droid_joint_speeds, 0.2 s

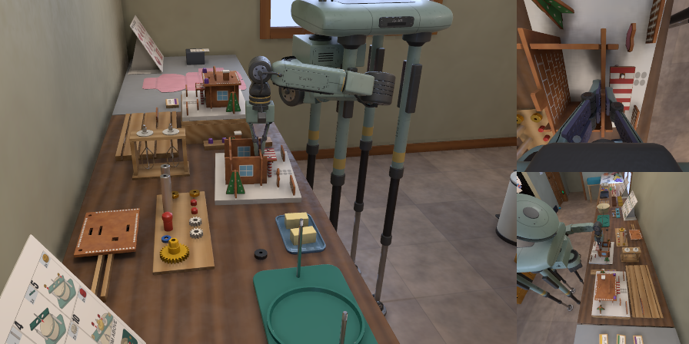R joints -119 102 70 128 69 98 -94, 438 277 102, 0 1 -100, -99 15 0, 5. Torso joints 601. Base. Camera 745 1558 678, -21 -87 -45, -97 23 1

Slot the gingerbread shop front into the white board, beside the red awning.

[0.00, 0.00, 0.00, -0.01, -0.01, 0.00, 0.00, 0.81, 0.000, 0.000, 0.000, 0.00]
